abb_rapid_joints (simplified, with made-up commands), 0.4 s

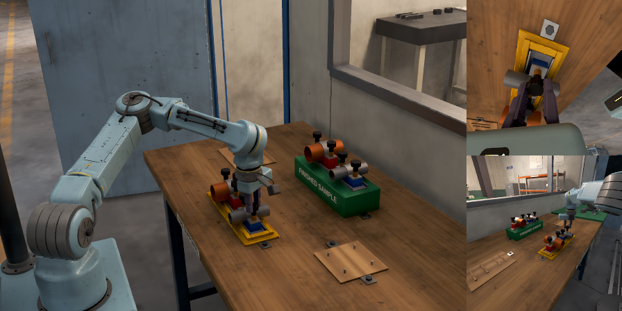R joints -57 71 -88 111 43 98 155, 528 67 88, 0 0 -100, -85 -53 0, 24. Torso joints 532. Base. Camera 99 -1048 774, 30 86 -41, 93 -35 -6
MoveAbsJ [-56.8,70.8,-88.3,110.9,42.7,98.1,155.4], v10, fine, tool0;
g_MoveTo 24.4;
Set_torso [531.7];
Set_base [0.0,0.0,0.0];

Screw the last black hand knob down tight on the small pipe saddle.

MoveAbsJ [-57.2,73.6,-91.3,111.0,42.3,102.7,161.8], v30, fine, tool0;
g_MoveTo 17.5;
